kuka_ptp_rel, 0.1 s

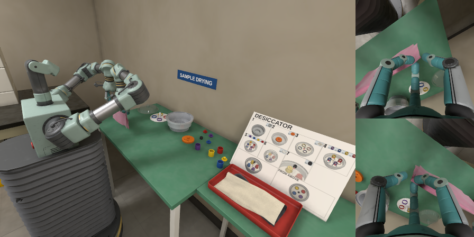R joints 117 21 -86 106 -110 131 130, 398 -76 179, 0 -14 -99, 0 99 -14, 13, tips 0 -26 146, 8 2 142, -8 2 142. L joints 116 31 -85 111 -114 136 122, 397 147 180, 0 14 -99, -1 99 14, 12, tips 0 26 147, 11 -3 143, -5 -1 141. Torso joints 246. Base. Camera -6 -1020 616, 59 68 -44, 76 -65 3

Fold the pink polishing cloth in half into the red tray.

R: GRIP(0.0)
L: PTP_REL {A1 0.03, A2 -0.03, A3 0.05, A4 0.04, A5 0.05, A6 0.03, A7 0.06}
L: GRIP(0.0)
